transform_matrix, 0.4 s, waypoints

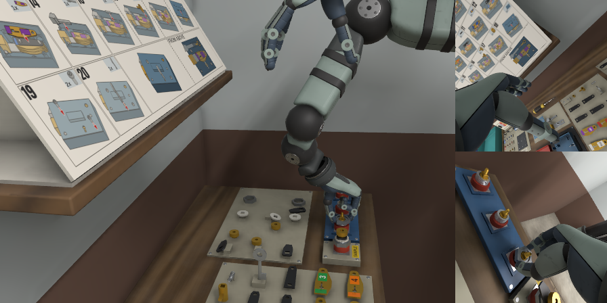R 394 -272 847, 0 -2 -100, -98 -20 1, 14, tips 13 21 104, 13 58 105, 5 37 53, -9 36 47. L 488 22 1233, 0 0 -100, -100 0 0, 81, tips 13 10 103, 18 -89 104, 3 -89 105, -11 -90 102. Base. Camera 537 585 1320, 10 -93 -34, -99 -9 -6
right matrix: 0.204 -0.979 -0.003 0.394 -0.979 -0.204 -0.018 -0.272 0.017 0.006 -1.000 0.847; gripper: 0.014; thumb: 0.013 0.021 0.104; index: 0.013 0.058 0.105; middle: 0.005 0.037 0.053; ring: -0.009 0.036 0.047
left matrix: 0.000 -1.000 -0.002 0.488 -1.000 0.000 0.001 0.022 -0.001 0.002 -1.000 1.233; gripper: 0.081; thumb: 0.013 0.010 0.103; index: 0.018 -0.089 0.104; middle: 0.003 -0.089 0.105; ring: -0.011 -0.090 0.102
base: 0.000 0.000 0.000

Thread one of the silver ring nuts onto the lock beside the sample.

right matrix: -0.310 -0.951 -0.006 0.393 -0.951 0.310 -0.009 -0.274 0.011 0.003 -1.000 0.847; gripper: 0.001; thumb: 0.013 0.020 0.104; index: 0.014 0.058 0.105; middle: 0.005 0.038 0.053; ring: -0.009 0.037 0.047
left matrix: 0.000 -1.000 -0.003 0.487 -1.000 0.000 0.002 0.020 -0.002 0.003 -1.000 1.233
